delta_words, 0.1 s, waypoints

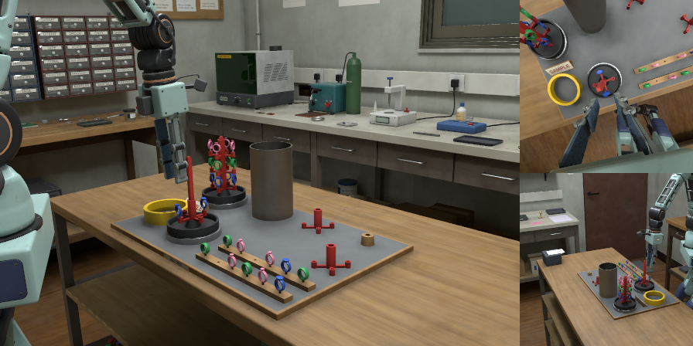R -186 264 1030, 7 100 6, 60 0 -80, 35. Base. Camera 429, -1 26 97, 100 3 0

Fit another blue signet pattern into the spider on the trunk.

R left 1 down 24 near 1 tipnear 1 ccw 1 tipleft 2 B499500500
